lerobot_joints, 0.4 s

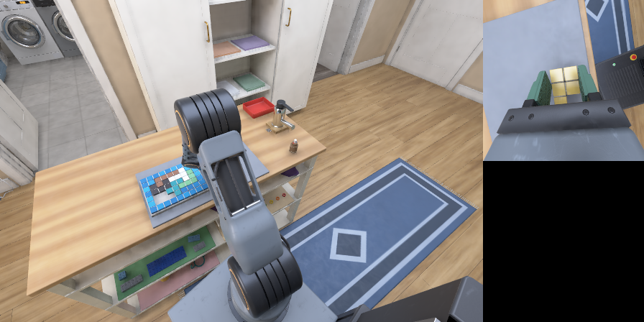R joints 13 36 113 -59 49 -41, 436 -212 865, -15 -63 -76, -97 24 0, 47. Torso joints 480. Base. Camera -1 113 1514, 50 -45 -74, -67 -74 0
{"j1.pos": 13.0, "j2.pos": 36.4, "j3.pos": 113.5, "j4.pos": -59.2, "j5.pos": 48.9, "j6.pos": -41.4, "grip.pos": 50, "t1.pos": 480.2, "forward.pos": 0.0, "left.pos": 0.0, "turn_left.pos": 0.0}

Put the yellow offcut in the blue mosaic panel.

{"j1.pos": 11.0, "j2.pos": 25.8, "j3.pos": 120.1, "j4.pos": -60.2, "j5.pos": 42.9, "j6.pos": -48.4, "grip.pos": 40, "t1.pos": 480.1, "forward.pos": 0.0, "left.pos": 0.0, "turn_left.pos": 0.0}
